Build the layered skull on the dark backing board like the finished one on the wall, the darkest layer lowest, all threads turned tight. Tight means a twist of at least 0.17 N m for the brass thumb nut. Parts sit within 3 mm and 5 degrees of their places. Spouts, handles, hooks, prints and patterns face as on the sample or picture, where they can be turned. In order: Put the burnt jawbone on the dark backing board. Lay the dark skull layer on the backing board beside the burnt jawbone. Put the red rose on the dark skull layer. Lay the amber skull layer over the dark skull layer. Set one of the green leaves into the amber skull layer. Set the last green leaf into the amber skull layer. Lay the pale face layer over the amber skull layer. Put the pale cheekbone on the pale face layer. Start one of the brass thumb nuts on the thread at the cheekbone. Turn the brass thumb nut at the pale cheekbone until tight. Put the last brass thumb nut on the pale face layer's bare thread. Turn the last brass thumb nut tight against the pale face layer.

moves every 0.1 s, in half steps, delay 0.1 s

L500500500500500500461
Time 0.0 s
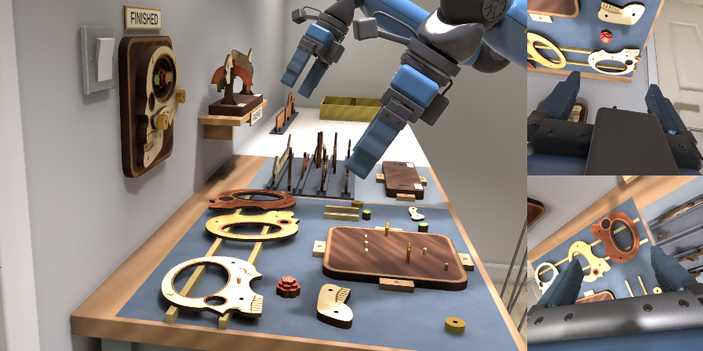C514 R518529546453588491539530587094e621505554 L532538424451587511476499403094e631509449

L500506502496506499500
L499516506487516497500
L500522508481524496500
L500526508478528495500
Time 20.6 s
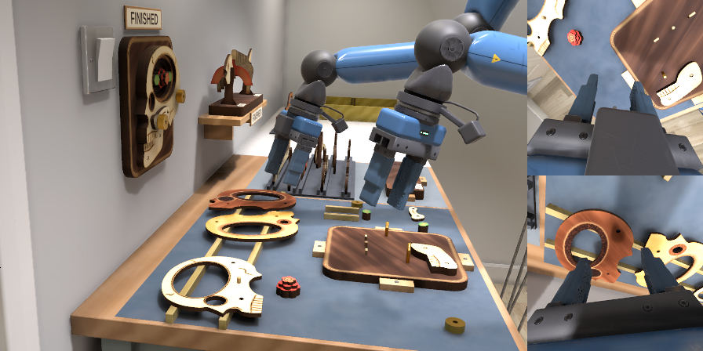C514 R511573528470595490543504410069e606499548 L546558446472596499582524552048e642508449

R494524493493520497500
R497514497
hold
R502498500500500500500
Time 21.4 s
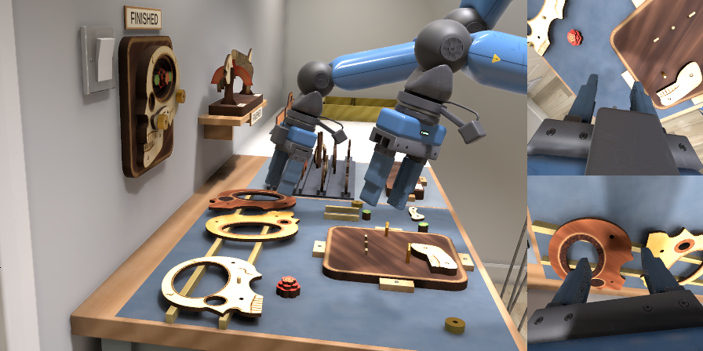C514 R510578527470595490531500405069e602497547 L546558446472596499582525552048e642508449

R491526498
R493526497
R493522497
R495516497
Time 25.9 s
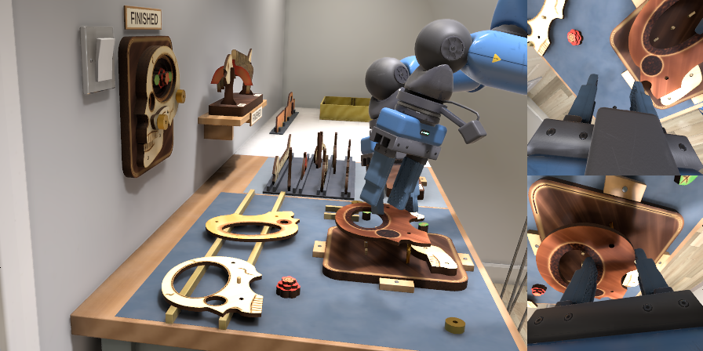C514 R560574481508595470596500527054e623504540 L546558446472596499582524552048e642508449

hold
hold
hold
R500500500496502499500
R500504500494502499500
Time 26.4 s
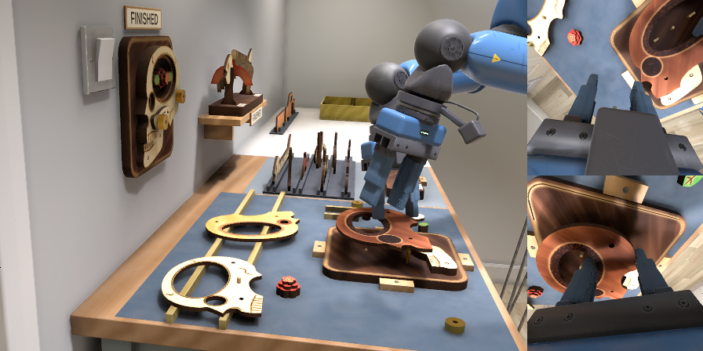C514 R561575481508595470596500527054e622504540 L546558446472596499582524552048e642508449

R500508502496502499500
R499512502
R498514500
R500516500
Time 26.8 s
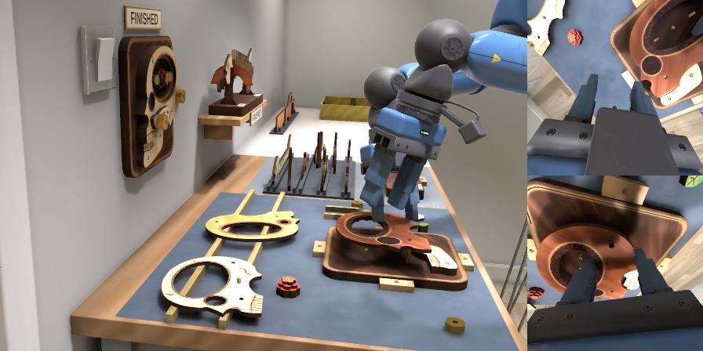C514 R560577481509594467597500526054e622504540 L546558446472596499582524552048e642508449

R500520500
R500524500
R500524500
R500522500
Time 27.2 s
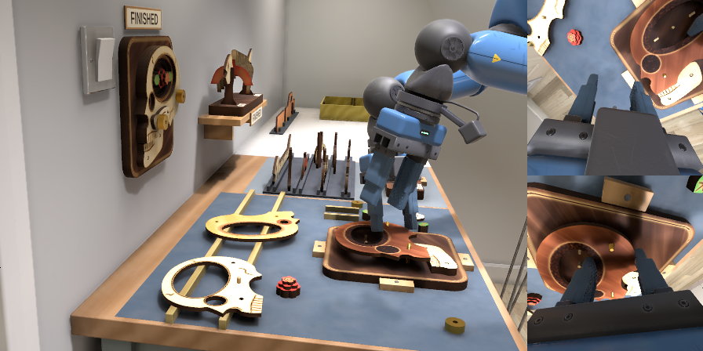C514 R561582481509594467597500526054e621504540 L546558446472596499582524552048e642508449

R500512500
hold
hold
R500500500500500500510
R500500500500500500508
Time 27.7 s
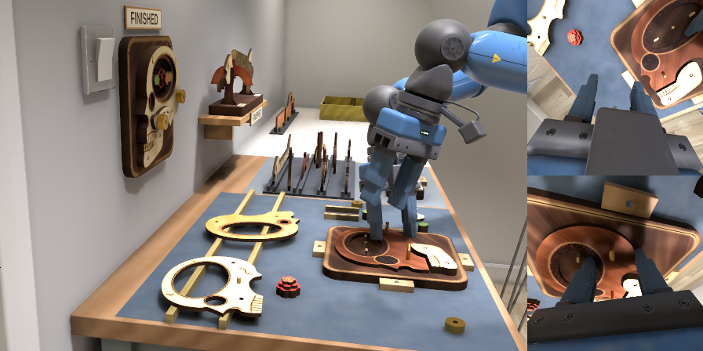C514 R561585481508594467597500526054e620503539 L546558446472596499582524552048e642508449

hold
hold
hold
hold
hold
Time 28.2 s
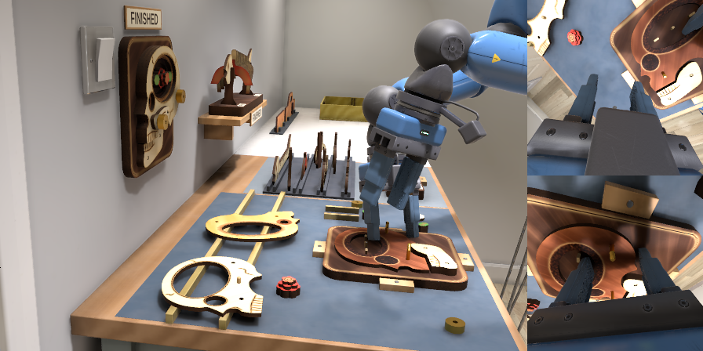C514 R560585481508594467597500526064e620503539 L546558446472596499582524552048e642508449

hold
hold
hold
R501484512502504501500 L484508494504492501500
R502468526505508505500 L469518489511484502500
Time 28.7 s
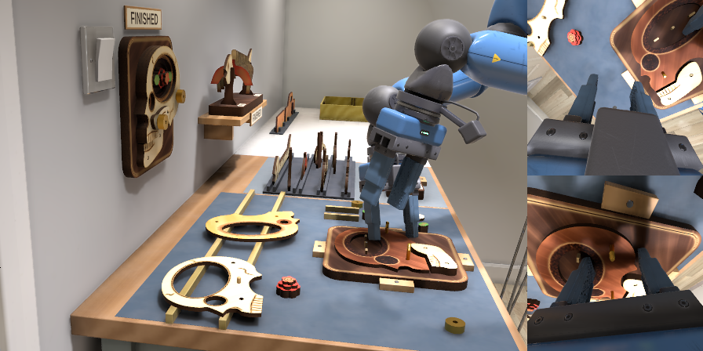C514 R561584482508594468597501525062e622504540 L545559445472596499580524555048e641508449

R506466544509516510500 L455524484515478501500
R513468556510524514500 L446530480516474500500
R517472562510528516500 L440532479516472500500
R517476562512528518500 L440532479516470500500
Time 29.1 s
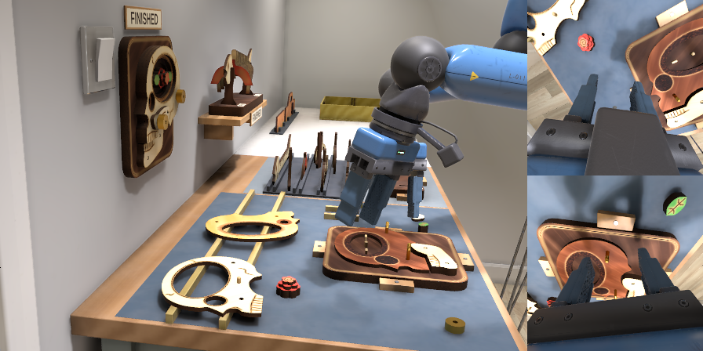C514 R562577492496596473599508512062e631507546 L535565442471596505570517569048e632509449

R519478563510530516500 L442532479518470500500
R520478565508530515500 L442532479518470500500
R523476571507532513500 L442534481516472500500
R526474574504534507500 L447534486514476499500
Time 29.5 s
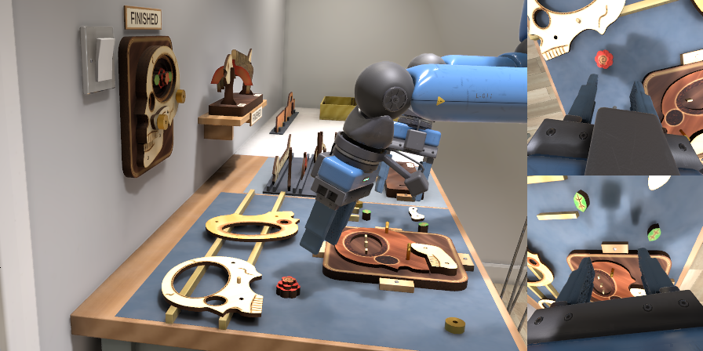C514 R567572506479596483598519490062e647509555 L521573437470595512552506585048e618508446

R529474577500536502500 L463528490510484500500
R531474579500536498500 L478522495506490501500
R531472579499534496500 L489512498
R533472578499534496500
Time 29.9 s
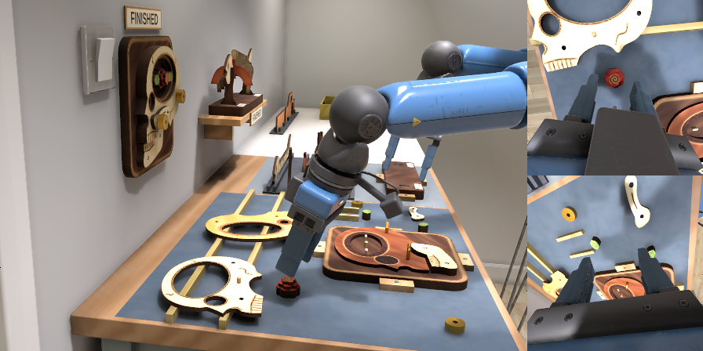C514 R574565526475596490590520461062e663507561 L514579435469594515542499591048e608506444

R533474578500536498500
R531474579500534498500
R528478576500532498500
R524484568500530498500
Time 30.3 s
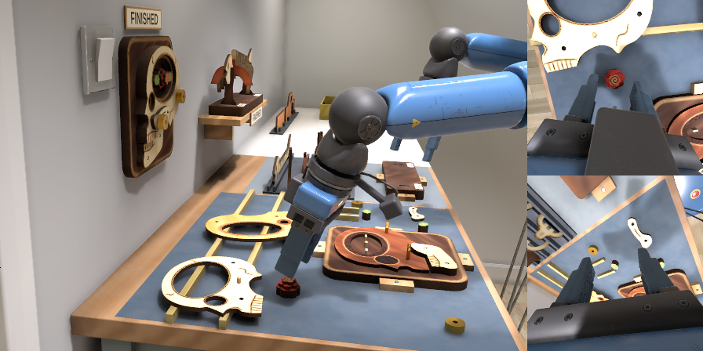C514 R581559543474597496577518439062e675504560 L514579435469594515542500591048e608506444

R516494550500524500500
R507504529500514500500
R503506514500506500500
hold
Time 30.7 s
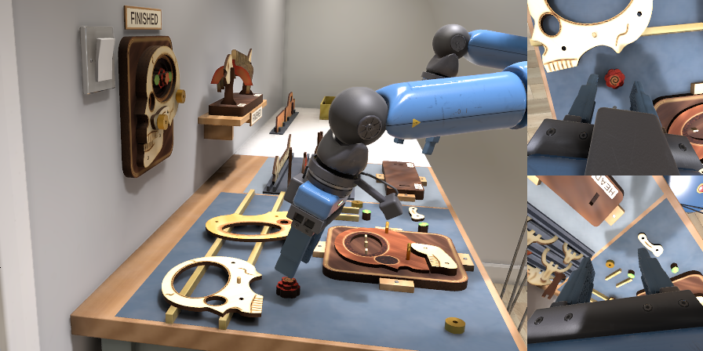C514 R584559551474597498569517429062e679503557 L514579435469594515542500591048e608506444

hold
hold
L496512501
L493524504
L491530506
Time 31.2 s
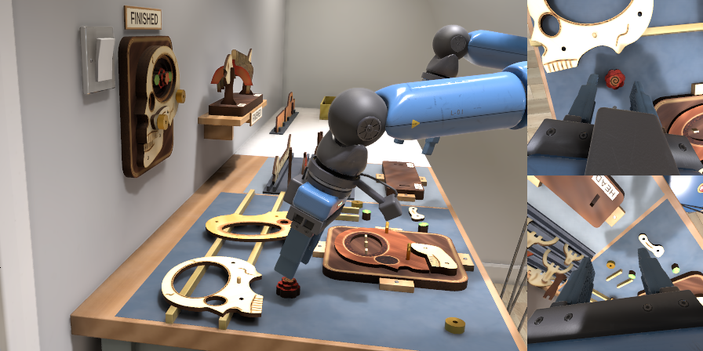C514 R584559551474597498569517429062e679503557 L513580435469594515542500591048e607506444

L491528504
L492522502
L494516501
L499508502
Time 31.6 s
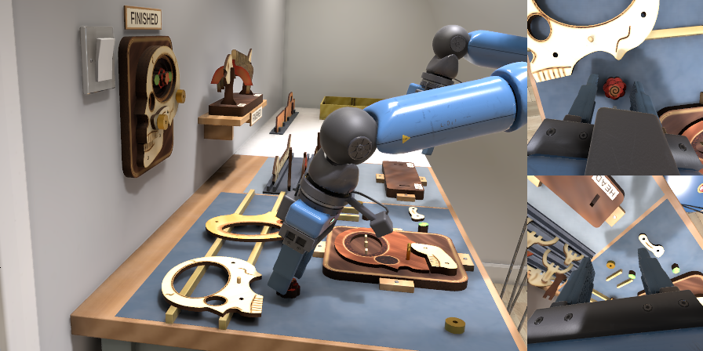C514 R583559551474597498569517429062e679503557 L511586436469594515542500591048e603505443

hold
hold
hold
L500500500500500500481
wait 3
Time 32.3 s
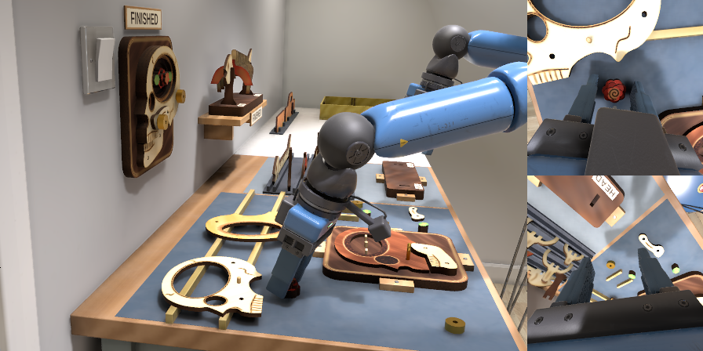C514 R584559551474597498569517429062e679503557 L511587437469594515542500591048e603505443

hold
hold
hold
hold
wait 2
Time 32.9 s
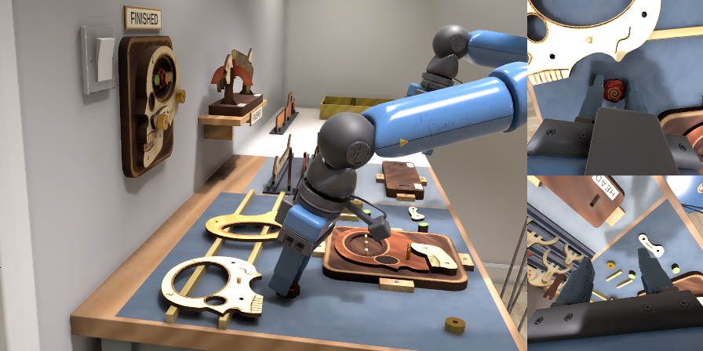C514 R584559551474597498569517429062e679503557 L511587437469594515542500591032e603505443

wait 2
L503482503
L511466510
L530462530500504500500
L545464551500508500500
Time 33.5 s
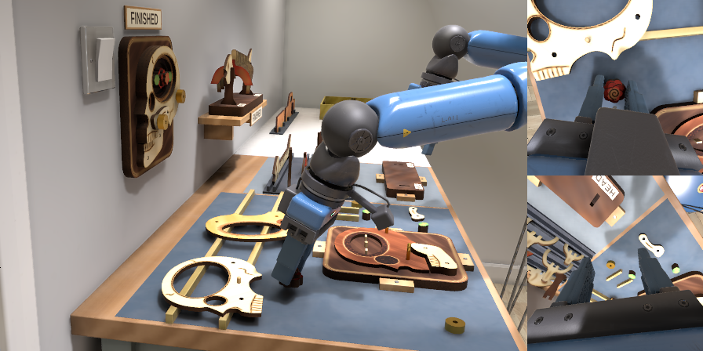C514 R583559551474597498569517429062e679503557 L512582438469594515543500590032e605505444

L557476565500508500500
L562488572500508500500
L565496573502510500500
L564498571502510500500
